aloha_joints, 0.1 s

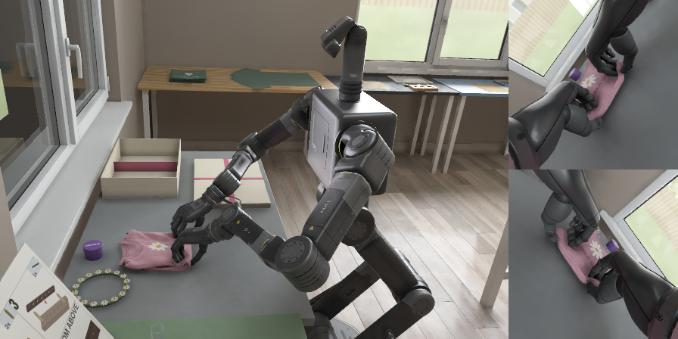R joints 43 31 -73 106 5 -58 50, 475 -40 19, 27 0 -96, 85 47 24, 9, tips 16 40 121, 21 61 124, 4 65 124, -13 63 122, -27 66 109. L joints 50 39 -83 109 6 -54 59, 470 73 19, 27 0 -96, -85 47 -24, 22, tips 15 -29 124, 21 -66 125, 4 -66 125, -13 -65 122, -28 -67 109. Torso joints 296. Base. Camera 475 1173 812, -16 -90 -41, -99 15 5
[0.873, 0.674, -1.441, 1.902, 0.106, -0.945, 1.026, 0.23, 0.015, -0.029, 0.124, 0.021, -0.066, 0.125, 0.004, -0.066, 0.125, -0.013, -0.065, 0.122, -0.028, -0.067, 0.109, 0.743, 0.549, -1.271, 1.849, 0.093, -1.004, 0.876, 0.09, 0.016, 0.040, 0.121, 0.021, 0.061, 0.124, 0.004, 0.065, 0.124, -0.013, 0.063, 0.122, -0.027, 0.066, 0.109, 0.296, 0.000, 0.000, 0.000]

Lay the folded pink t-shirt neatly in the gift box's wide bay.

[0.849, 0.667, -1.436, 1.899, 0.031, -0.942, 1.045, 0.00, 0.018, -0.057, 0.113, 0.020, -0.051, 0.120, 0.004, -0.058, 0.122, -0.013, -0.062, 0.122, -0.028, -0.064, 0.109, 0.721, 0.547, -1.269, 1.851, 0.022, -0.989, 0.896, 0.00, 0.018, 0.056, 0.114, 0.021, 0.051, 0.121, 0.004, 0.060, 0.122, -0.013, 0.061, 0.122, -0.027, 0.063, 0.109, 0.296, 0.000, 0.000, 0.000]
